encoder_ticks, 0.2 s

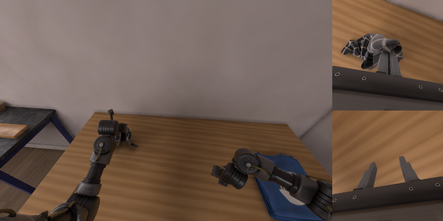R joints 42 37 -70 109 -79 -60 165, 452 -238 931, 38 -5 -93, -31 -95 -8, 51. L joints 16 10 -2 104 9 -80 3, 617 352 1045, 63 17 -76, 18 -98 -7, 2. Torso joints 945. Base. Head 7 41. Camera 134 11 1648, 75 9 -66, 12 -99 0
2521,2468,1255,3293,1150,1369,3926,51,2228,2162,2021,3228,2152,1137,2080,2,945,0,0,2048,2127,2518

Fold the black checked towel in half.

2521,2467,1255,3293,1150,1369,3927,51,2249,2167,1994,3269,2164,1093,2096,0,945,0,0,2048,2127,2518
